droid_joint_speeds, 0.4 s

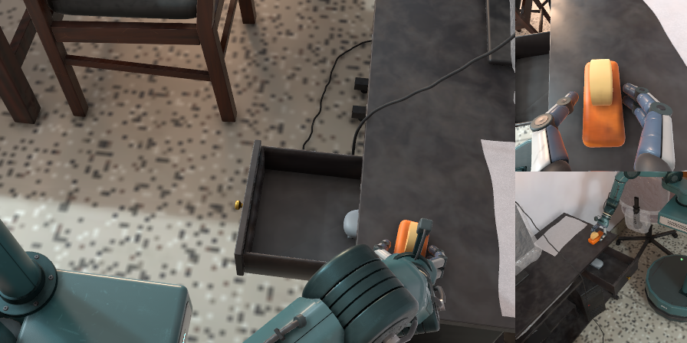R joints 15 -58 65 94 -60 -32 116, 466 360 136, 9 71 -70, 99 -13 0, 59, tips 0 -38 122, 10 35 123, -10 36 123. Torso joints 617. Camera 314 -127 1138, -10 51 -85, 99 14 -3

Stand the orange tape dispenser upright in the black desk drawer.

[-0.02, 0.01, 0.03, -0.03, 0.01, 0.00, 0.00, 0.55, 0.000, 0.014, 0.000, 0.000, 0.001, 0.001, 0.000, -0.014, 0.000, 0.000]
